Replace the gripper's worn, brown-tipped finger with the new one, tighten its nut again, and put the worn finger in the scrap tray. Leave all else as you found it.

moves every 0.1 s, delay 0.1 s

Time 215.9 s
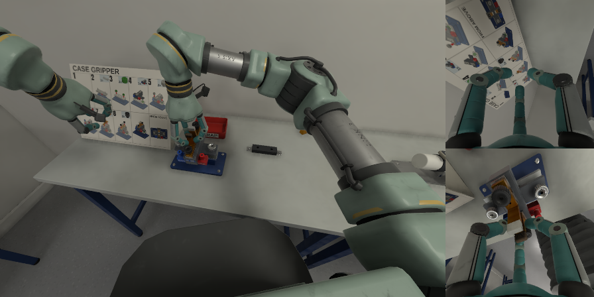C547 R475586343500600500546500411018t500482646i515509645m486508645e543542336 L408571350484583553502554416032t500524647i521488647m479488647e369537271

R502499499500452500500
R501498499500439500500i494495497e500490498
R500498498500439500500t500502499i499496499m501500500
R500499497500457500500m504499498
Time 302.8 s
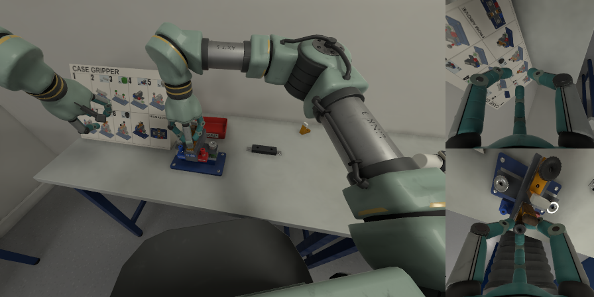C547 R475586342500600500597500475020t500482646i515510646m485509646e545532334 L408571350484583553502554416032t500524647i521488647m479488647e368536270

R501499499500499500500
hold
hold
R501498499500505500500t500504498i494495497m506497497
R501498499500513500500t500501499i498498499m502499499
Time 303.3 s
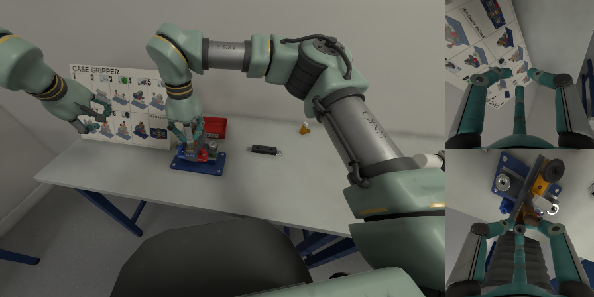C547 R475586342500600500597500477020t500482646i515510646m485509646e545532334 L408571350484583553502554416032t500524647i521488647m479488647e368536270

R501498499500531500500t500499500i501500500m499500500
R501499499500549500500t500498500i502501500m498501500e498511502
R501499499500561500500
R501499499500561500500i500501500
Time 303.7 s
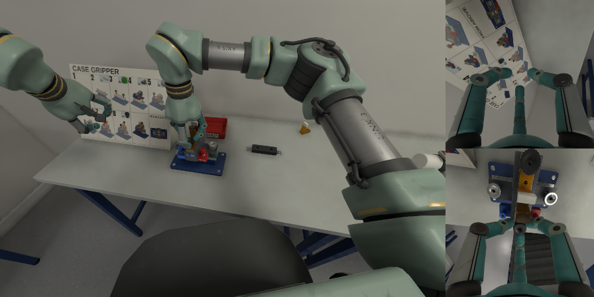C547 R475586342500600500579500439023t500480646i517510646m483510646e545533334 L408571350484583553502554416032t500524647i521488647m479488647e368535270

R501498499501543500500
Ri501501500m499500500
R502499498500506500500
hold
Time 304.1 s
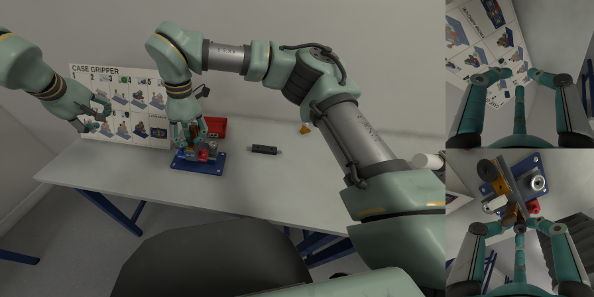C547 R475585342500600500542500409025t500480646i517510646m483510646e544536335 L408571350484583553502554416032t500524647i521488647m479488647e369535270

hold
R501499499500499500500t500501501i498498501m502499501
R501499500500497500500t500501500i498498499m502499499
R501499499500494500500t500504498i494496497m506496497
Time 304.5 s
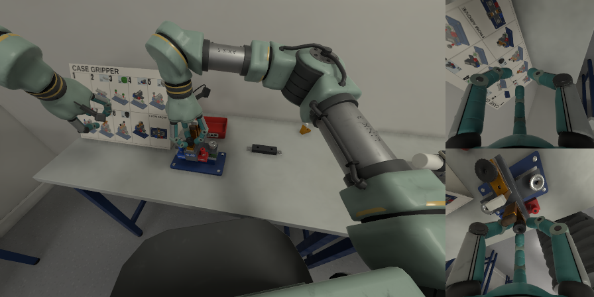C547 R475586342500600500542500409025t500480646i517510647m483510646e544536335 L408571350484583553502554416032t500524647i521488647m479488647e369535270

R501499499501488500500t500501500i499499500m501500500
R501499499501471500500t500503499i495497498m504498498e499500500
R501498499500452500500t500506498i492495496m508496497
R502499499500439500500i491494496m509495496
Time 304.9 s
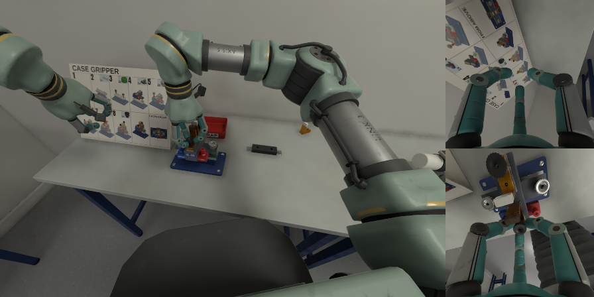C547 R475586342500600500562500421021t500482646i515509646m484509646e544535335 L408571350484583553502554416032t500524647i521488647m479488647e369536270

R501498499500439500500
R501498499500457501500
R501498499
R501499499500494500500
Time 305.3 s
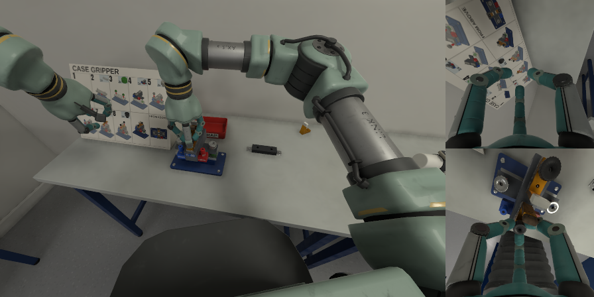C547 R475586342500600500597500475019t500482645i515509646m485508645e545532334 L408571350484583553502554416032t500524647i521488647m479488647e369536270

R501499499500499500500
hold
Rt500504498i494496497m506498497
R501498499500505500500t500501499i498499499m502499499
R501498499500513500500t500499500i501500500m499500500
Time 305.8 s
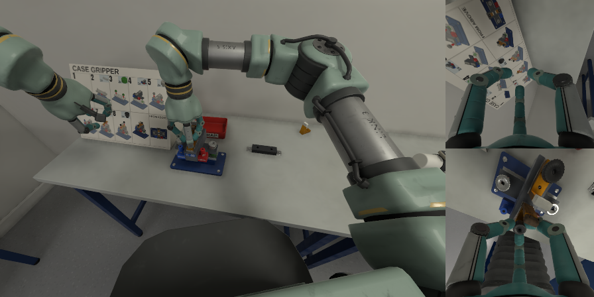C547 R475586342500600500597500477019t500482645i515509646m484508645e545532334 L408571350484583553502554416032t500524647i521488647m479488647e368536270

R501498498500531500500t500498500i502501500m499501500
R501498498500549500500
R502499499500561500500e498514503
R502499499500561500500
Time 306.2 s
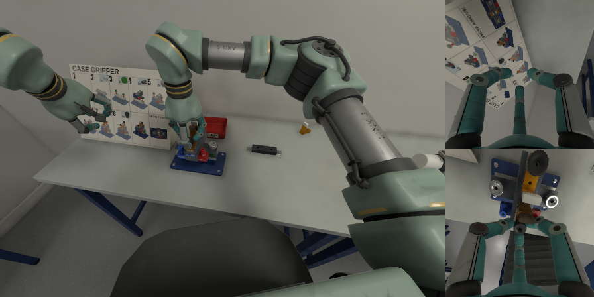C547 R475586342500600500585500447023t500480645i517510646m483509646e545533334 L408571350484583553502554416032t500524647i521488647m479488647e369536270

R501499499500543500500t500501500
Ri501501500m499500500
R501499499
R501499498500501500500
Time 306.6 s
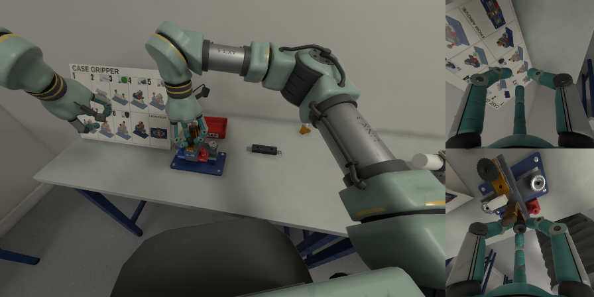C547 R475585342500600500543500410024t500480645i517510646m483509646e544536335 L408571350484583553502554416032t500524647i521488647m479488647e369535270

hold
hold
R502499499500499500500t500498501i498498501m502500501
R502499499500497500500t500501500i498498499m502500500
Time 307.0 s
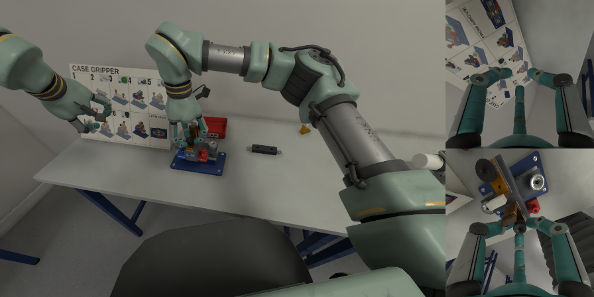C547 R475586342500600500542500409024t500481646i518511646m482509646e544536335 L408571350484583553502554416032t500524647i521488647m479488647e369535270

R502499499500494500500t500504499i494496497m506497498
R501499499500488500500t500507498i492495496m508496496
R501499499500471500500t500505499i495497498m506497498
R501498499500452501500m505498498
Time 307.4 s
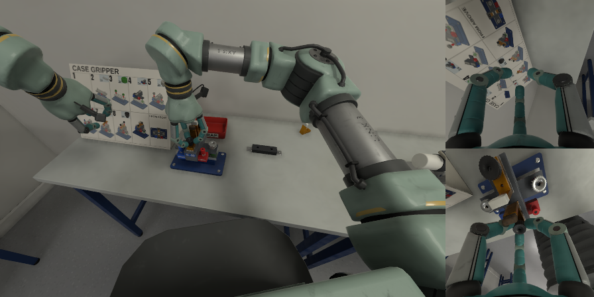C547 R475586342500600500551500414020t500482646i515509645m484508646e544536335 L408571350484583553502554416032t500524647i521488647m479488647e369535270

R501498499500439501500t500504498i495496498
R501499499500439501500m506498497
R501499499501457500500t500505498i494494497m507497497
R501498499501478500500t500506498i493494496m508497497
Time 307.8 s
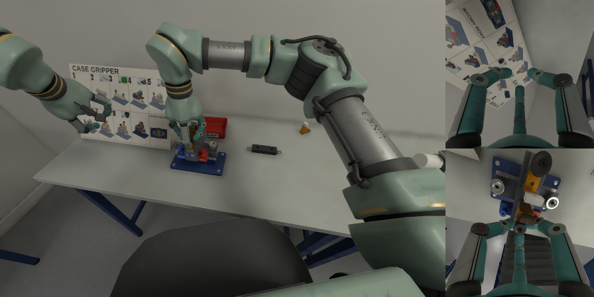C547 R475586342500600499594500467020t500482646i515510646m484508646e545532334 L408571350484583553502554416032t500524647i521488647m479488647e368535270

hold
hold
Ri493493496m508497496
R502499499500502500500t500504498i495495497m506498497
R502499499500506500500t500501499i498498499m502499499
